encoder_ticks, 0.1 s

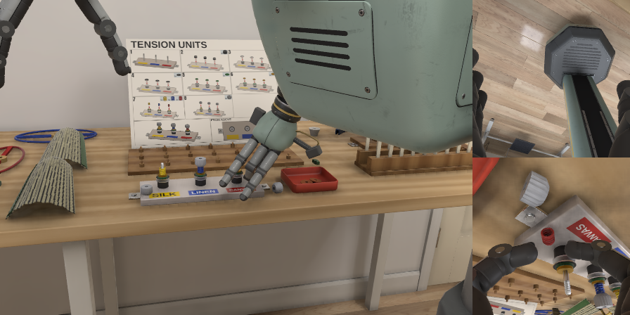R joints 91 44 -119 128 -50 -33 46, 443 -129 29, 32 20 -92, -46 89 3, 23, tips 0 -21 129, 23 101 131, 0 20 131, -23 101 131. L joints 147 53 -123 140 -75 32 -99, 360 245 282, 0 0 -100, 0 -100 0, 126, tips 0 76 145, 23 -74 147, 0 -74 147, -23 -74 147. Torso joints 708. Base. Camera -178 380 356, 76 -56 -34, -59 -81 2
3079,2547,700,3502,1484,1677,2571,23,0,-21,129,23,101,131,0,20,131,-23,101,131,3718,2647,648,3635,1193,2408,925,126,0,76,145,23,-74,147,0,-74,147,-23,-74,147,708,0,0,2048

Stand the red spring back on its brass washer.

3062,2548,695,3493,1500,1666,2552,23,0,-21,129,23,104,128,0,20,131,-23,103,128,3718,2648,648,3636,1193,2408,925,126,0,76,145,23,-74,147,0,-74,147,-23,-74,147,708,0,0,2048
